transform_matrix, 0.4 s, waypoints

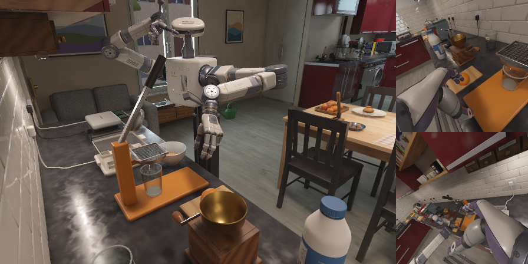R 309 109 529, 5 92 -38, 99 -9 -8, 96, tips 15 -12 123, 21 106 124, 4 106 125, -13 107 122, -28 104 102. L 524 472 131, 37 -14 -92, -49 -87 -6, 76, tips 15 -1 124, 24 -92 126, 7 -92 125, -10 -40 66, -21 -39 59. Base. Camera 1092 946 516, -70 -60 -39, -64 77 -3
right matrix: 0.110 0.993 0.052 0.309 0.375 -0.090 0.922 0.109 0.920 -0.082 -0.383 0.529; gripper: 0.096; thumb: 0.015 -0.012 0.123; index: 0.021 0.106 0.124; middle: 0.004 0.106 0.125; ring: -0.013 0.107 0.122; little: -0.028 0.104 0.102
left matrix: 0.792 -0.487 0.368 0.524 -0.469 -0.871 -0.142 0.472 0.390 -0.060 -0.919 0.131; gripper: 0.076; thumb: 0.015 -0.001 0.124; index: 0.024 -0.092 0.126; middle: 0.007 -0.092 0.125; ring: -0.010 -0.040 0.066; little: -0.021 -0.039 0.059
base: 0.000 0.000 0.000

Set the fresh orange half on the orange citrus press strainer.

right matrix: 0.110 0.993 0.052 0.310 0.376 -0.090 0.922 0.110 0.920 -0.082 -0.383 0.529
left matrix: 0.791 -0.404 0.460 0.560 -0.367 -0.914 -0.173 0.596 0.490 -0.032 -0.871 0.103; index: 0.024 -0.091 0.126
